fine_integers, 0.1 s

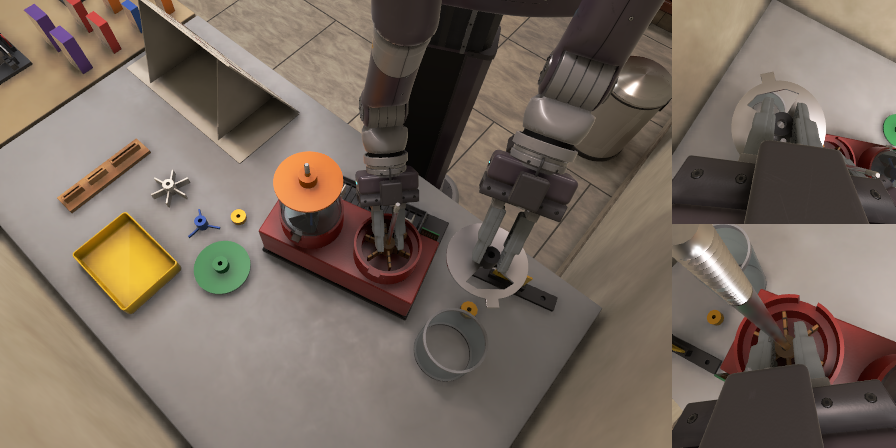R 433 -4 954, 65 27 -72, 38 -92 0, 22. L 497 124 1132, 70 -10 -70, -14 -99 0, 21. Base. Camera 756 -5 1667, -42 -12 -90, -27 96 0
43300,-387,95430,-27287,-5390,-11123,2222,49703,12442,113164,28401,-2042,11813,2149,0,0,0

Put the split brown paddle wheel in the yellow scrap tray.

43359,-402,100249,-27276,-5385,-11155,1264,49652,12437,113208,28402,-2043,11821,1232,-4,5,1
